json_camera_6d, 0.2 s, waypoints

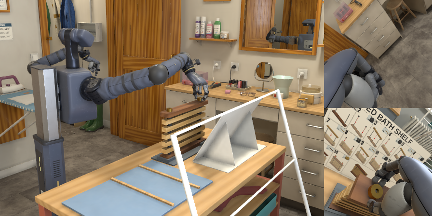R 198 -55 1835, 0 96 26, 72 18 -67, 32, tips 15 23 124, 24 71 125, 6 70 125, -10 40 65, -21 39 58. L -461 -233 2436, 2 96 28, -78 19 -59, 0, tips 21 -44 80, 17 -47 124, 6 -44 74, -10 -40 66, -22 -39 60. Base. Camera 687, 0 -97 -26
{"right": {"position": [0.198, -0.055, 1.835], "rotation": [0.699, -0.189, 0.690, 0.715, 0.183, -0.674], "gripper": 0.032, "thumb": [0.015, 0.023, 0.124], "index": [0.024, 0.071, 0.125], "middle": [0.006, 0.070, 0.125], "ring": [-0.010, 0.040, 0.065], "little": [-0.021, 0.039, 0.058]}, "left": {"position": [-0.461, -0.233, 2.436], "rotation": [0.622, 0.203, -0.756, -0.782, 0.191, -0.593], "gripper": 0.000, "thumb": [0.021, -0.044, 0.080], "index": [0.017, -0.047, 0.124], "middle": [0.006, -0.044, 0.074], "ring": [-0.010, -0.040, 0.066], "little": [-0.022, -0.039, 0.060]}, "base": [0.000, 0.000, 0.000]}

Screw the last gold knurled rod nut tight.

{"right": {"position": [0.198, -0.055, 1.834], "rotation": [0.306, -0.252, 0.918, 0.952, 0.080, -0.295], "gripper": 0.032, "thumb": [0.015, 0.023, 0.124], "index": [0.024, 0.070, 0.125], "middle": [0.006, 0.071, 0.125], "ring": [-0.010, 0.040, 0.066], "little": [-0.021, 0.039, 0.059]}, "left": {"position": [-0.461, -0.233, 2.435], "rotation": [0.622, 0.203, -0.756, -0.782, 0.191, -0.593], "gripper": 0.000, "thumb": [0.021, -0.044, 0.080], "index": [0.017, -0.049, 0.125], "middle": [0.006, -0.043, 0.075], "ring": [-0.010, -0.040, 0.066], "little": [-0.022, -0.039, 0.060]}, "base": [0.000, 0.000, 0.000]}
